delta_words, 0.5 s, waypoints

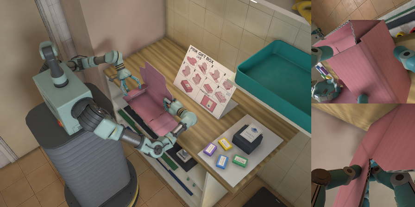R -1 1290 1138, -58 20 79, -81 -9 -57, 0, tips 0 -10 144, 3 3 141, -7 4 143. L -221 1301 1241, 36 76 -55, -46 65 60, 99, tips 0 56 147, 48 -28 147, -53 -31 146. Base. Camera 2191, -4 76 65, 100 5 0

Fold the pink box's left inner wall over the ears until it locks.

R left 3 down 9 near 1 tipnear 1 open 6t500517490i485490488m520489485 L left 8 up 1 tipaway 7 tipleft 5 open 15t500508500i507496500m491497501 B500499500
